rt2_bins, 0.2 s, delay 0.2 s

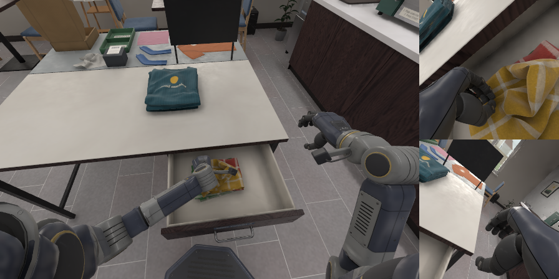R 469 -254 1021, 40 7 -91, 90 15 40, 52, tips 15 13 124, 21 80 126, 4 80 125, -13 81 122, -27 83 109. L 480 55 711, 6 1 -100, -97 -21 -7, 0, tips 17 -45 120, 20 -59 124, 4 -61 124, -12 -60 122, -28 -62 109. Base. Head 5 52. Camera 108 6 1430, 61 5 -79, 9 -100 0

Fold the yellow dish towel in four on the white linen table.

0 128 128 128 128 128 128 117 128 128 128 128 128 128 128 128 128 128 128 128 128 128 128 129 128 128 128 128 128 255 128 126 128 128 130 127 128 130 128 128 131 128 128 130 128 128 128 128 128 128
